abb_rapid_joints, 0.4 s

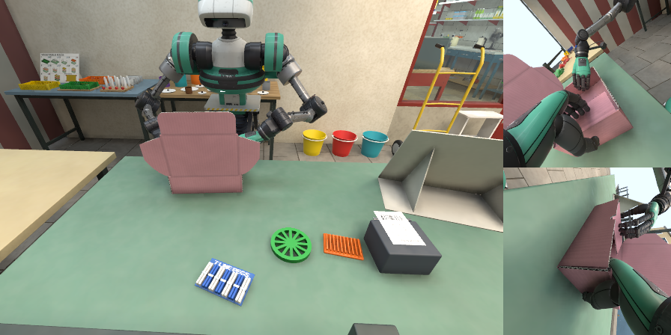R joints 21 43 -30 107 60 -48 -74, 510 -144 799, 61 -3 -79, 1 100 -4, 4, tips 9 41 124, 20 58 123, 4 61 123, -13 61 121, -27 64 109. L joints 34 39 -31 101 86 -70 -51, 463 92 859, 3 -23 -97, -15 96 -23, 52, tips 14 -14 124, 21 -80 125, 4 -80 125, -13 -80 122, -28 -83 109. Torso joints 250. Base. Camera 1207 198 1297, -84 -7 -53, -8 100 1
T_ROB_R: MoveAbsJ [20.5,42.9,-30.4,107.5,59.6,-48.4,-74.2], vmax, fine, tool0;
T_ROB_R: g_MoveTo 3.9;
T_ROB_R: Set_thumb [8.6,40.5,124.0];
T_ROB_R: Set_index [20.2,58.2,123.1];
T_ROB_R: Set_middle [3.8,60.6,123.2];
T_ROB_R: Set_ring [-12.9,61.4,121.2];
T_ROB_R: Set_little [-26.9,64.1,108.9];
T_ROB_L: MoveAbsJ [33.6,39.2,-31.5,101.2,86.1,-69.7,-51.5], vmax, fine, tool0;
T_ROB_L: g_MoveTo 51.7;
T_ROB_L: Set_thumb [14.5,-13.8,123.9];
T_ROB_L: Set_index [20.6,-80.5,125.1];
T_ROB_L: Set_middle [4.0,-80.5,124.5];
T_ROB_L: Set_ring [-12.9,-80.1,121.9];
T_ROB_L: Set_little [-27.7,-82.9,109.2];
Set_torso [250.2];
Set_base [0.0,0.0,0.0];

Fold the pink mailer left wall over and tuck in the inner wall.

T_ROB_R: MoveAbsJ [20.3,42.3,-31.2,105.8,59.4,-47.5,-75.5], vmax, fine, tool0;
T_ROB_R: g_MoveTo 0.0;
T_ROB_R: Set_thumb [17.7,67.6,112.0];
T_ROB_R: Set_index [20.3,51.3,121.2];
T_ROB_R: Set_middle [4.2,57.5,122.5];
T_ROB_R: Set_ring [-12.0,58.3,120.1];
T_ROB_R: Set_little [-26.8,63.7,108.8];
T_ROB_L: MoveAbsJ [36.7,38.2,-35.1,100.3,81.1,-71.7,-48.1], vmax, fine, tool0;
T_ROB_L: g_MoveTo 52.7;
T_ROB_L: Set_thumb [14.6,-14.3,123.9];
T_ROB_L: Set_index [20.6,-80.7,125.1];
T_ROB_L: Set_middle [4.0,-81.7,125.6];
T_ROB_L: Set_ring [-12.9,-79.5,121.9];
T_ROB_L: Set_little [-27.7,-83.1,109.1];
Set_base [0.1,0.1,0.0];
